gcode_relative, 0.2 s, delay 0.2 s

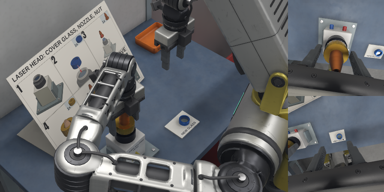R 342 -149 241, 0 0 -100, -26 -97 0, 53. L 392 47 148, 0 0 -100, -34 -94 0, 70. Base. Camera 2 673 1039, 32 -61 -73, -89 -46 0

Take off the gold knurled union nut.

T2 G91 G1 X0.0 Y0.0 Z-0.4 A0.0 B0.0 C-22.4 S69.6
